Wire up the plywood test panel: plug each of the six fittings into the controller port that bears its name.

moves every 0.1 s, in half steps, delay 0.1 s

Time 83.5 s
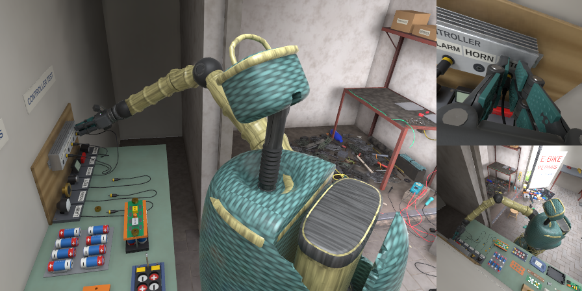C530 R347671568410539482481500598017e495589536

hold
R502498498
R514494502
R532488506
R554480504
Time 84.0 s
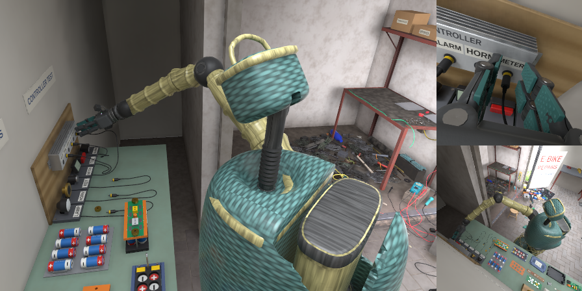C530 R349671568410540482481500598033e496589536

R573478503
R590488496e576458520
R598500485500498498532e585464523
R597516470500496498500e590480530
R591530459e585496533
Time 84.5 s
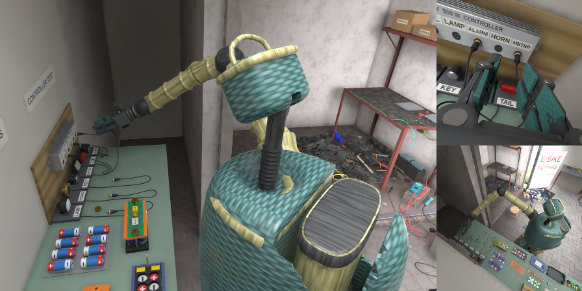C530 R372668566410540482480500598042e515579542

R582544452498494500500e575512536
R573552442498492500500
R564560436500490498500
R558566435500490498500
R549574442500492500500
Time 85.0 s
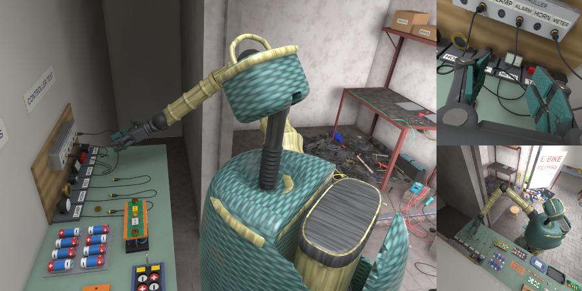C530 R392682552411540477475500597064e536584552

R535580449498492500500
R519582463
R503576474e488558520
R497556485500498500500
R495534493
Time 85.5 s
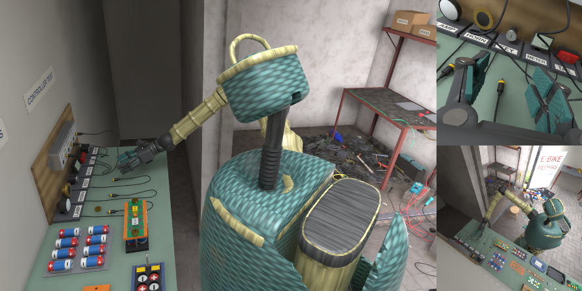C530 R399703541412540473471501596065e542601561

R496516497
hold
hold
R498498498
R498500498500500500460
R494508497
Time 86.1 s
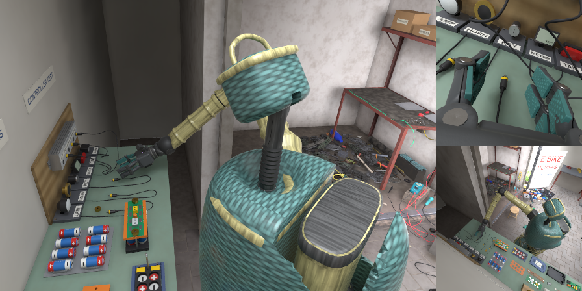C530 R398706541412540473470500596065e539604562

R489518496
R485524495
R483526495502500500500
R485522495
R491518496
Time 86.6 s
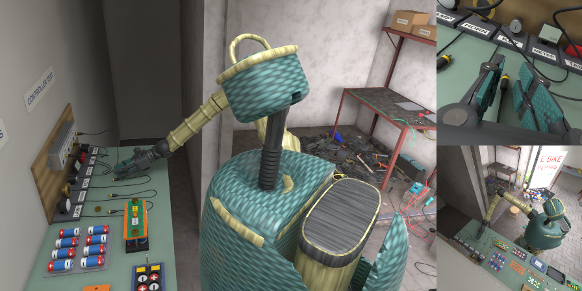C530 R395711540412540473470500595024e536609562

R494514497
R496512497
R496508499
R498502500
hold
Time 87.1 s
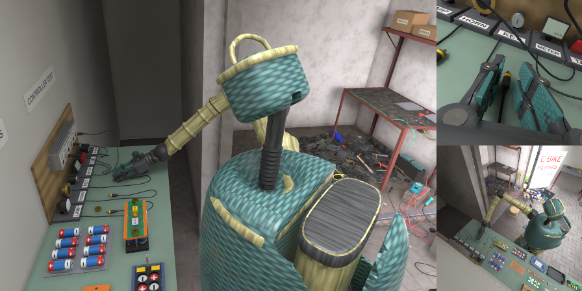C530 R393715540412540473470500595025e533612563

R500498500500500500475
hold
hold
hold
hold
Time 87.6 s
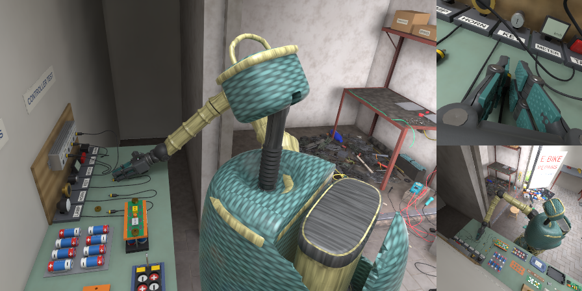C530 R393715540412540473470500595012e533612563

hold
hold
hold
R498498498
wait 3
R498484498
R498466498
R498446498
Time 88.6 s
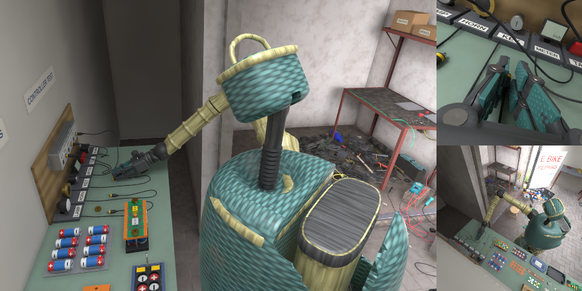C530 R392712539412540473470500596012e534612563

R499428496
R496414489
R496406479500502500500e521440483
R494406462500504500500e530456489
R492414454500506500500e530468493
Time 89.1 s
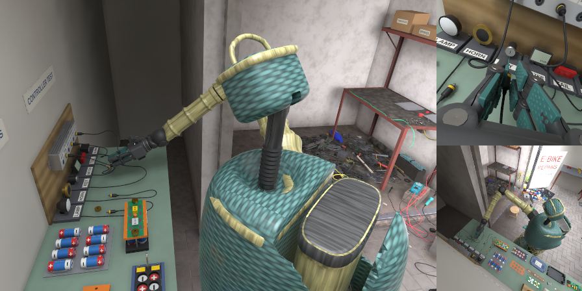C530 R392690536412540474472500596012e538598559

R491434450500506500500e498446477
R491452450500504500500e464414453
R489462449500506500500e454406441
R477462445500506500500
R459466442500506500500
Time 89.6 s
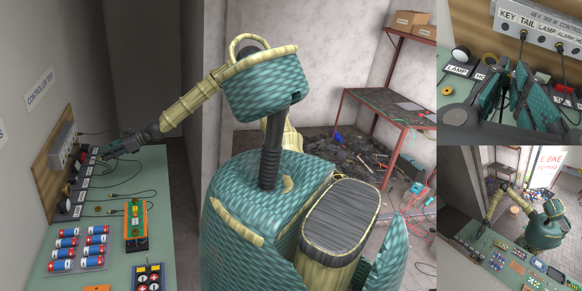C530 R389675522411540479477500597012e536580550

R444478449500506500500
R436492460
R445502476500502500500
R463504489
R481502495
